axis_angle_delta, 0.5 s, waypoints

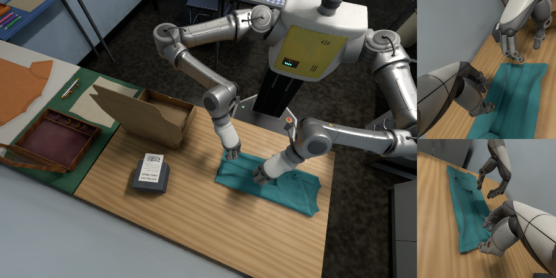R 589 -193 93, 1 0 -100, 69 72 0, 35, tips 14 25 134, 25 76 136, 7 76 135, -11 77 131. L 647 -41 103, 0 0 -100, -76 64 0, 32, tips 15 -27 134, 25 -75 136, 7 -75 135, -11 -75 131. Base. Camera 902 -184 812, -41 -13 -90, -33 95 1

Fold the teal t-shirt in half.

right position: -1.2 1.5 -1.1; rotation: 0.02 0.00 1.00 28.7; gripper: 3.4; thumb: 0.0 0.0 0.0; index: 0.0 -0.1 0.0; middle: 0.0 -0.1 0.0; ring: 0.0 -0.1 0.0
left position: 3.9 -8.1 -0.9; rotation: -0.01 -0.02 -1.00 32.2; gripper: 3.3; thumb: 0.0 0.1 0.0; index: 0.0 -0.1 0.0; middle: 0.0 0.0 0.0; ring: 0.0 -0.1 0.0
base: 0.0 0.0 0.0
